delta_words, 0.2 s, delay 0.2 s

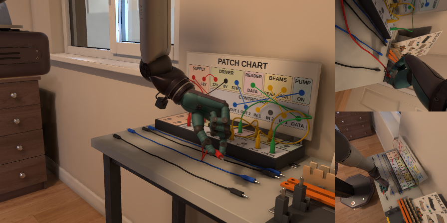R 108 245 638, 13 71 -69, 97 4 23, 0, tips 15 36 125, 16 58 126, 7 44 66, -10 41 59, -21 41 53. Base. Camera 332, 0 25 97, 100 -1 0

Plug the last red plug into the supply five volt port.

R right 34 up 63 away 67 tipaway 4 ccw 13 close 1t501506499i501494498m500500501r499501500l501499500 B500500500
